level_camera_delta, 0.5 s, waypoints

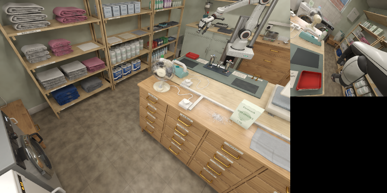R 710 479 1763, -30 95 -5, -88 -29 -38, 27, tips 21 32 177, 22 100 178, 9 62 105, -14 57 94, -30 56 85. Base. Camera 1662, 2 66 75, 100 -2 0

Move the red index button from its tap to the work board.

R541484308485519512501t500500500i500500500m500500500r500500500l500500501 B500500500
